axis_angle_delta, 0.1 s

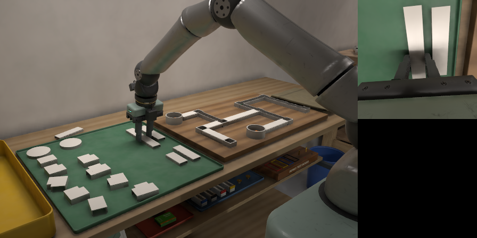R 688 103 20, 14 0 -99, 0 -100 0, 29. Camera -166 642 477, 72 -58 -37, -63 -78 1

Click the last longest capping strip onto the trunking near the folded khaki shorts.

position: 0.0 0.0 0.6; gripper: 2.0
